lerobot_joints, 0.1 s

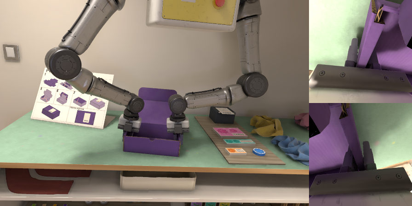R joints -15 14 -76 95 -10 -86 96, 1 -15 39, -4 -13 -99, -30 -94 14, 15. L joints -17 39 -63 105 -4 -70 54, 72 207 25, 4 12 -99, -30 -95 -13, 14. Torso joints 752. Base. Camera -794 321 466, 93 -25 -29, -24 -97 7
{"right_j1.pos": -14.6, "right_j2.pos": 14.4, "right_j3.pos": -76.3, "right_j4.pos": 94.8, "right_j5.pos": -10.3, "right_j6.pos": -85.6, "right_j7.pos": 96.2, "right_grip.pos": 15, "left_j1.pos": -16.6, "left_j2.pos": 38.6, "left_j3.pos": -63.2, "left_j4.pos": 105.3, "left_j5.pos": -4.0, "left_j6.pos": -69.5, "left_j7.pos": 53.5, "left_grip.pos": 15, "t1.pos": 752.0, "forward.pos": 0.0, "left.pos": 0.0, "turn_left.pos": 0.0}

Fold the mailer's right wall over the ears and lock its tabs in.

{"right_j1.pos": -14.4, "right_j2.pos": 13.4, "right_j3.pos": -76.0, "right_j4.pos": 93.0, "right_j5.pos": -10.1, "right_j6.pos": -87.0, "right_j7.pos": 96.2, "right_grip.pos": 0, "left_j1.pos": -16.6, "left_j2.pos": 37.8, "left_j3.pos": -63.4, "left_j4.pos": 104.4, "left_j5.pos": -6.0, "left_j6.pos": -71.8, "left_j7.pos": 54.0, "left_grip.pos": 7, "t1.pos": 751.2, "forward.pos": 0.1, "left.pos": 0.3, "turn_left.pos": 0.0}
